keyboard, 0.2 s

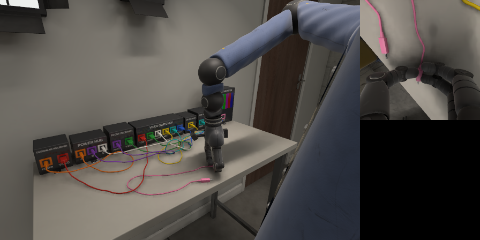R 136 415 645, 10 100 0, -7 0 100, 3, tips 0 -14 158, 15 12 158, -15 12 160. Base. Camera 423, 0 33 95, 100 0 0

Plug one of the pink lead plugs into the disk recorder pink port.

> r21 x3 thumb 0 2 -1 index 0 -1 -1 middle 0 -1 -2
